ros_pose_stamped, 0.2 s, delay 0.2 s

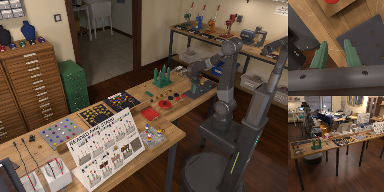R 382 -53 97, 0 1 -100, 89 -46 -1, 30. Base. Camera -469 1263 1065, 61 -55 -56, -66 -75 1
pose: {position: {x: 0.3824, y: -0.0528, z: 0.0971}, orientation: {x: -0.854, y: -0.521, z: -0.003, w: 0.007}}
gripper: {position: 0.0297}
base: {forward: 0.0000, left: 0.0000, turn_left: 0.000}

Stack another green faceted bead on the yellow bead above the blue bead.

pose: {position: {x: 0.3962, y: -0.1704, z: 0.0698}, orientation: {x: -0.815, y: -0.579, z: -0.001, w: -0.001}}
